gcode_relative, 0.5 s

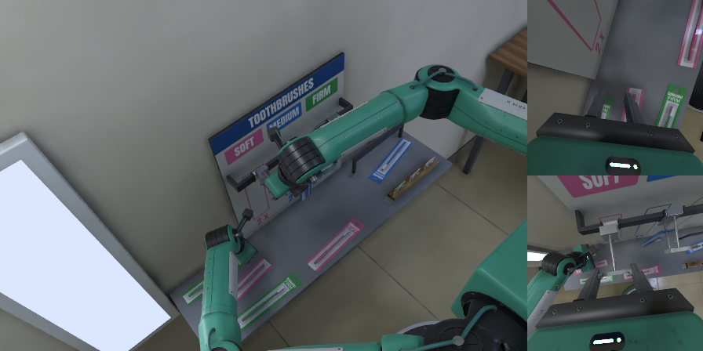R 590 197 388, 42 -1 -91, 0 -100 1, 56. L 671 297 86, 18 -37 -91, -98 -12 -15, 35. Base. Camera 96 508 1217, 53 -29 -80, -61 -78 -13

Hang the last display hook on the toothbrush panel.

T1 G91 G1 X-0.4 Y0.1 Z-0.1 A0.0 B-0.3 C0.0 S49.9
T2 G91 G1 X15.9 Y48.8 Z-18.1 A19.5 B3.6 C-2.0 S35.3
